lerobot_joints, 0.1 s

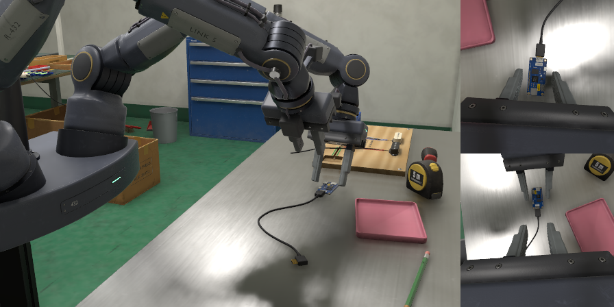R joints -21 54 -7 68 25 51 100, 594 68 922, 8 59 -80, 99 -14 0, 31. L joints -13 66 -46 58 46 76 55, 612 182 822, -6 -42 -91, -99 14 0, 46. Torso joints 463. Camera 782 -786 1179, -35 89 -30, 93 37 -1
{"right_j1.pos": -20.9, "right_j2.pos": 53.6, "right_j3.pos": -6.7, "right_j4.pos": 68.4, "right_j5.pos": 25.5, "right_j6.pos": 51.0, "right_j7.pos": 99.6, "right_grip.pos": 28, "left_j1.pos": -12.9, "left_j2.pos": 65.9, "left_j3.pos": -45.7, "left_j4.pos": 58.0, "left_j5.pos": 46.3, "left_j6.pos": 76.4, "left_j7.pos": 54.6, "left_grip.pos": 42, "t1.pos": 462.9}

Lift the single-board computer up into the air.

{"right_j1.pos": -20.9, "right_j2.pos": 53.6, "right_j3.pos": -6.7, "right_j4.pos": 68.4, "right_j5.pos": 25.5, "right_j6.pos": 51.0, "right_j7.pos": 99.6, "right_grip.pos": 28, "left_j1.pos": -12.9, "left_j2.pos": 66.7, "left_j3.pos": -45.2, "left_j4.pos": 58.4, "left_j5.pos": 46.6, "left_j6.pos": 75.0, "left_j7.pos": 54.3, "left_grip.pos": 42, "t1.pos": 462.9}
